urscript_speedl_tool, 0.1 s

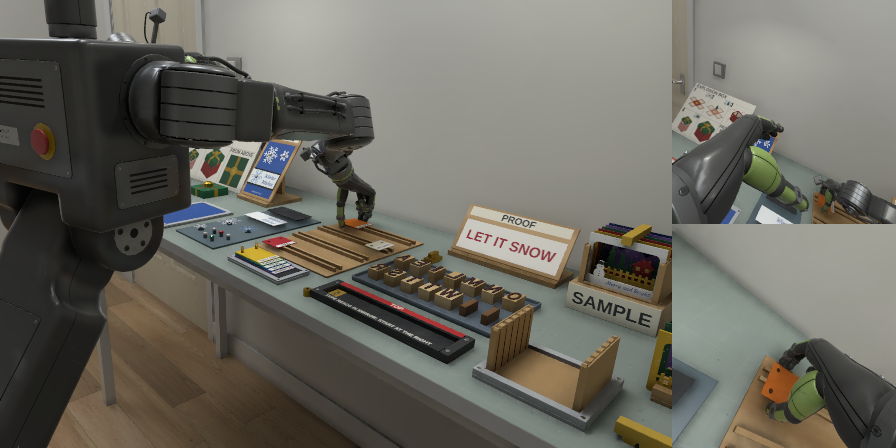R 57 388 1296, 1 100 1, 73 -2 69, 60, tips 15 9 125, 24 84 126, 6 84 125, -10 40 66, -21 39 59. L -262 55 1263, 86 51 8, -6 26 -96, 96, tips 15 12 123, 21 -106 124, 4 -106 125, -13 -107 122, -28 -104 102. Base. Camera 1229, 1 30 96, 100 -4 0

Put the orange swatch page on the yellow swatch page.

speedl(in_tool([0.000, 0.000, 0.000, 0.00, 0.00, 0.00]), a=5) # right
rq_move(118) # right
set_thumb([0.000, 0.000, 0.000]) # right
set_index([0.000, 0.000, 0.000]) # right
set_middle([0.000, 0.000, 0.000]) # right
set_ring([0.000, 0.000, 0.000]) # right
set_little([0.000, 0.000, 0.000]) # right
speedl(in_tool([0.000, 0.000, 0.000, 0.00, 0.00, 0.00]), a=5) # left
rq_move(0) # left
set_thumb([0.000, 0.000, 0.000]) # left
set_index([0.000, 0.000, 0.000]) # left
set_middle([0.000, 0.000, 0.000]) # left
set_ring([0.000, 0.000, 0.000]) # left
set_little([0.000, 0.000, 0.000]) # left
set_base([0.000, 0.000, 0.00])
